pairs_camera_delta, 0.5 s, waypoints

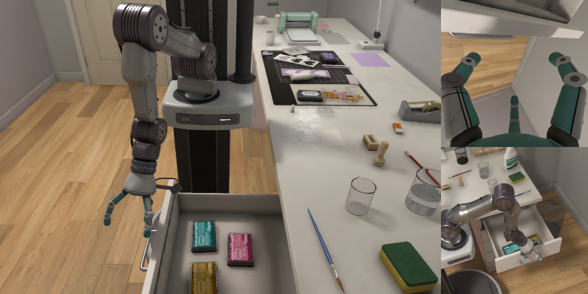R -207 184 782, -18 98 6, -29 1 -96, 106, tips 0 -60 123, 52 30 123, -52 30 123. Camera 731, 0 -83 -56

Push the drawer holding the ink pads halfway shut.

position x=+1 y=+13 z=+9 rotation rx=-0.2 ry=-0.2 rz=+0.1 grip=+1 thumb thumb_x=+0 thumb_y=-1 thumb_z=+1 index index_x=+1 index_y=+1 index_z=+0 middle middle_x=+0 middle_y=+0 middle_z=+0
